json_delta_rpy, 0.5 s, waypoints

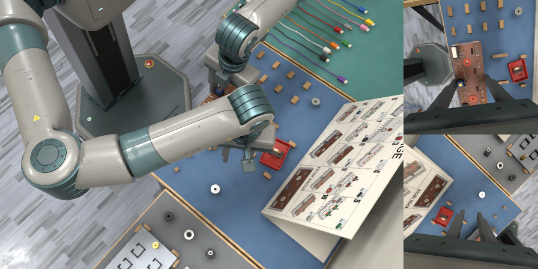R 649 -135 117, 0 0 -100, -84 -54 0, 38. L 522 -5 89, 0 0 -100, 100 1 0, 83. Base. Camera 767 -409 920, -25 31 -92, 76 65 0

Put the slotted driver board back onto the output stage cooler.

{"right": {"position": {"x": 0.0, "y": 0.0, "z": 0.1}}, "left": {"position": {"x": 0.5, "y": 0.3, "z": -12.7}, "grip": 0.57}, "base": {"forward": -0.1, "left": 0.2, "turn_left": 0.0}}
